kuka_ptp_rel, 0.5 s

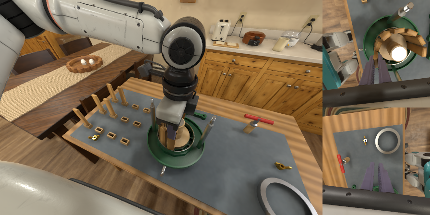R joints 148 62 -124 107 -61 101 -29, 380 -330 313, 0 0 -100, -93 36 0, 12. L joints 118 23 -101 115 114 -80 -8, 340 45 206, 0 0 -100, 99 -10 0, 10. Torso joints 370. Base. Head 17 46. Camera 147 24 520, 67 21 -72, 29 -96 0

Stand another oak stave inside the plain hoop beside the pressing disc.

L: PTP_REL {A1 -0.85, A2 -0.04, A3 -0.70, A4 0.21, A5 -1.16, A6 0.72, A7 0.14}
L: GRIP(0.0)
